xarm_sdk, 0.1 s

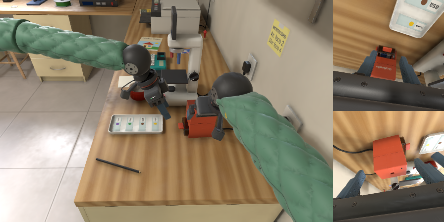R 927 -35 137, 38 44 -82, -76 65 -1, 110. L 879 102 106, 32 -28 -90, 65 76 0, 51. Camera 451 -296 583, 57 52 -64, 69 -72 2
right.set_servo_cartesian([927.0, -34.8, 137.3, -179.6, 35.4, -130.5])
right.set_gripper_position(850)
left.set_servo_cartesian([879.3, 101.8, 106.2, 180.0, 25.2, 139.5])
left.set_gripper_position(396)

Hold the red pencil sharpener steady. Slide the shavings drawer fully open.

right.set_servo_cartesian([924.9, -36.3, 132.4, -179.6, 38.1, -130.6])
left.set_servo_cartesian([882.6, 99.2, 100.6, 180.0, 25.2, 139.5])
